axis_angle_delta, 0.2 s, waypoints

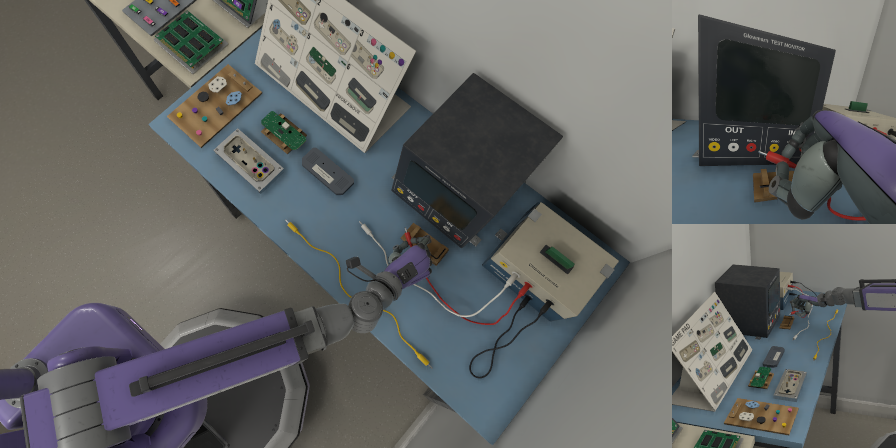R 676 -222 71, 59 31 -75, 77 -49 40, 0, tips 18 36 104, 19 57 104, 7 33 74, -8 29 68, -17 31 60. Base. Camera 370 -277 1056, 22 21 -95, 64 -77 -2

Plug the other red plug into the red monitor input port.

position: 1.2 -1.6 0.2; rotation: -0.05 -0.30 -0.95 10.2; gripper: 0.0; thumb: 0.0 0.5 -0.3; index: 0.1 -0.6 -0.4; middle: 0.0 0.0 -0.3; ring: 0.0 0.0 -0.4; little: 0.1 0.0 -0.1
